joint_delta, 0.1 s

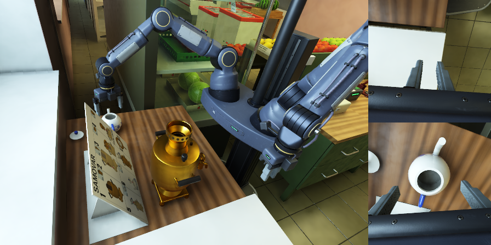R joints 23 58 3 65 -27 53 -106, 570 -399 122, 0 0 -100, -99 -17 0, 110. L joints 9 10 -11 129 -29 38 81, 307 315 244, -1 0 -100, -98 21 1, 24. Torso joints 573. Base. Camera 834 453 752, -53 -59 -61, -80 58 14

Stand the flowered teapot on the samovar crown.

R503513499493499494499500 B500500500
